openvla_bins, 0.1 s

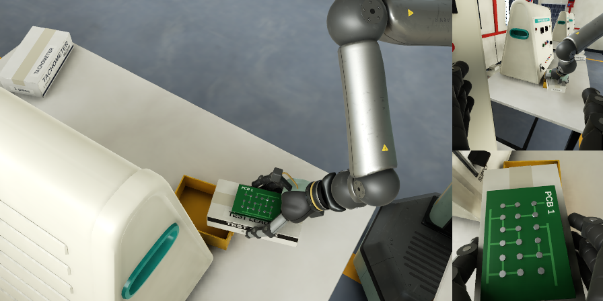R 72 129 1035, -69 25 67, 27 -78 57, 94, tips 0 -59 145, 23 53 147, 0 53 147, -23 53 147. L 540 204 662, -98 -12 14, 18 -79 59, 126, tips 0 76 145, 23 -74 147, 0 -74 147, -23 -74 147. Camera 1755, 3 -58 -81

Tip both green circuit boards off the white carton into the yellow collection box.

125 128 129 128 132 133 161 128 128 128 128 128 128 128 128 128 128 128 128 128 128 128 128 128 128 255 128 128 128 128 128 128 128 128 128 128 128 128
